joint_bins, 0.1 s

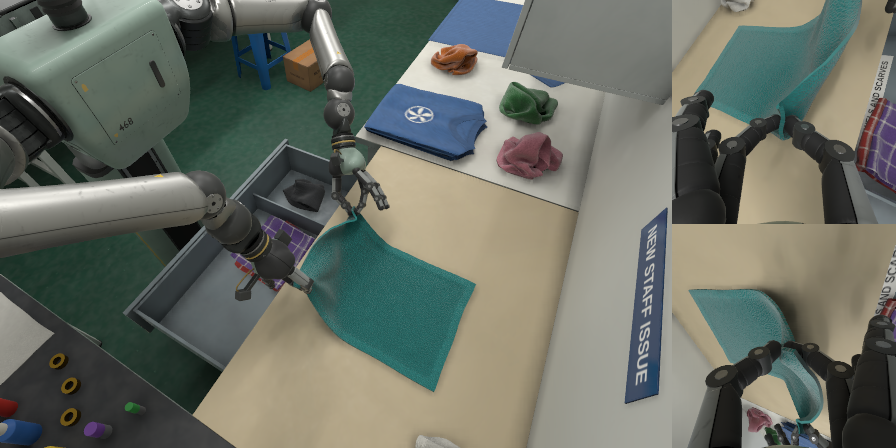R joints 114 30 -126 114 -48 -14 -8, 578 -113 901, 43 13 -89, -90 7 -42, 0, tips 0 -11 143, 23 89 140, 0 7 143, -23 82 144. L joints 62 63 -78 116 -31 -10 140, 571 130 893, 49 -61 -62, -87 -34 -34, 0, tips 0 8 146, 23 -77 145, 0 -9 148, -23 -77 145. Torso joints 691. Base. Camera 832 -357 1592, -32 49 -81, 87 49 -4

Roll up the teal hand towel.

129 129 128 129 126 133 128 0 128 128 128 128 128 128 128 128 128 128 128 128 129 129 128 128 123 133 130 0 128 128 128 128 128 128 128 128 128 128 128 128 128 128 128 128
